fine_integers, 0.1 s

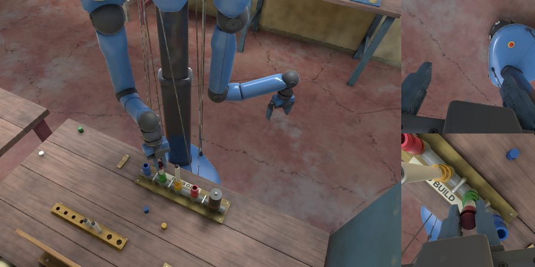R 396 -69 177, 24 11 -96, 42 -91 0, 22. L 104 500 142, 0 0 -100, 26 -97 0, 94. Base. Camera 981 23 1135, -61 7 -79, 7 100 3
39582,-6868,17729,-29873,-6512,-4020,2196,10441,50011,14190,-31120,-4132,-64,9400,0,0,0

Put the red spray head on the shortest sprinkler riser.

39598,-6859,16709,-29895,-6521,-3876,111,10537,49993,14201,-31119,-4131,-46,9400,4,8,-1
